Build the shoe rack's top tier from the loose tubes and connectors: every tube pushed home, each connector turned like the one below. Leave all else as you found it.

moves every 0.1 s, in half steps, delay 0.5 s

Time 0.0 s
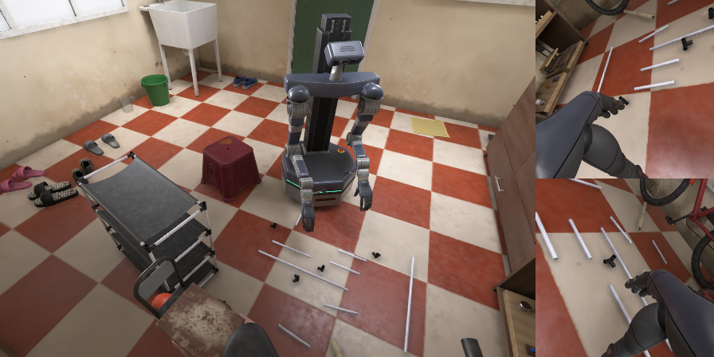C542 R564808498500600500513500401096t515488623i521606624m504606625r487607622l472604602e541752599 L640793526500600500487500599096t515512623i521394624m504394625r487393622l472396602e646749629

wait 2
Li501500500r500511501l500502501
Li502500500m501500500r500542494l502524507
Lm502500500r502564467l506554496
Li502500500r503553447l507562468
Lr502526452l504540454
Ll502514464
Lr500500493
Lr500500498l501500497
Ll501500498
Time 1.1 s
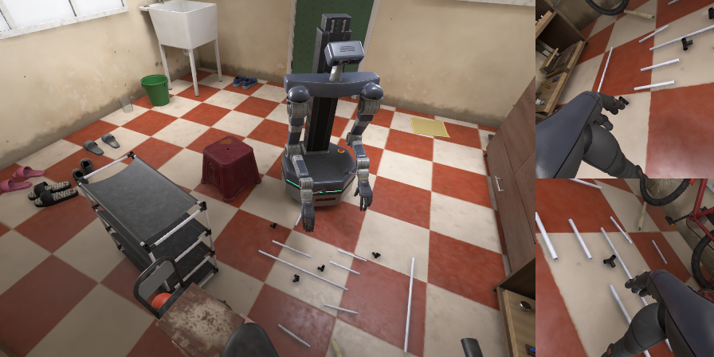C542 R564808498500600500513500401096t515488623i521606624m504606625r487607622l472604602e541752599 L640793526500600500487500599096t515512623i522395624m504394625r487420621l473409608e646749629

Ri501500500r500489501l500498501 Lr500499499l501500498
Ri502500500m501500500r500458494l502476507
Rm502500500r502436467l506446496 Ll500500498
Rm502500500r503447447l507438468
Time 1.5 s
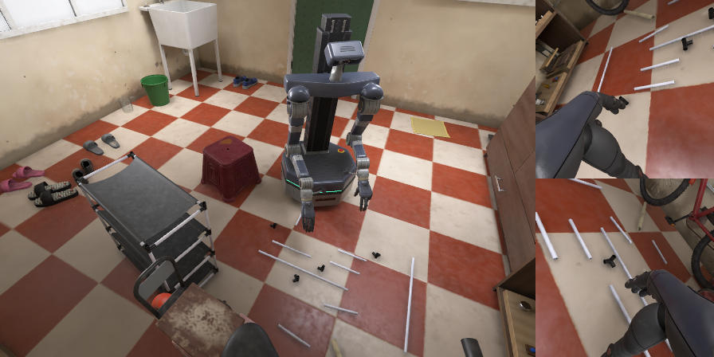C542 R564808498500600500513500401096t515488623i521606624m504606625r487607622l472604602e541752599 L641793526500600500487500599096t515512623i524395624m506394625r490460568l478462565e646749629

Ri501500500r502475452l504460454
Rl502486464 Ll500499499
Rr500500493l501500485
R500498500t500501500i500499500m500499500r500500497l501501493 Lt500499500i500501500m500501500
R484484503499506503500t500509501i500488501m500491500 L517502499t500491501i500512501m500509500
